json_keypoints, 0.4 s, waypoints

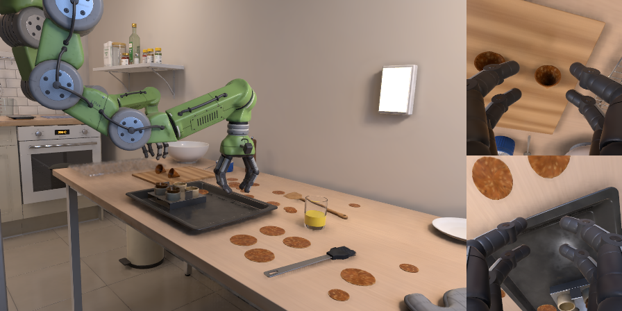R 473 -299 119, 0 1 -100, -93 36 0, 36, tips 19 -26 147, 18 25 147, -18 26 147, -18 -26 147. L 599 368 102, 9 1 -100, -21 98 -1, 55, tips 18 36 146, 18 -35 146, -18 -36 147, -18 35 147. Base. Camera -186 -1005 372, 67 73 -17, 74 -67 3
{"right": {"points": [472.9, -299.9, 239.3, 498.8, -308.9, 119.3, 447.0, -288.9, 119.4], "thumb": [18.6, -26.1, 146.7], "index": [18.4, 25.4, 146.8], "middle": [-18.4, 25.9, 146.6], "ring": [-18.4, -25.7, 146.6]}, "left": {"points": [588.6, 367.0, 221.5, 591.0, 404.3, 101.4, 606.9, 330.9, 102.4], "thumb": [18.3, 35.6, 146.4], "index": [18.4, -35.5, 146.4], "middle": [-18.4, -35.9, 146.9], "ring": [-18.4, 35.5, 146.6]}, "base": [0.0, 0.0, 0.000]}

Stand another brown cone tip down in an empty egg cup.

{"right": {"points": [472.4, -300.1, 239.7, 498.2, -309.1, 119.5, 446.2, -288.9, 119.8], "thumb": [18.6, -25.6, 146.3], "index": [18.4, 25.8, 146.9], "middle": [-18.4, 26.2, 146.7], "ring": [-18.4, -24.7, 146.0]}, "left": {"points": [596.1, 375.6, 214.7, 595.7, 414.4, 95.1, 613.3, 341.0, 95.0], "thumb": [18.3, 35.8, 146.4], "index": [18.4, -35.8, 146.4], "middle": [-18.4, -36.2, 146.9], "ring": [-18.4, 35.8, 146.6]}}
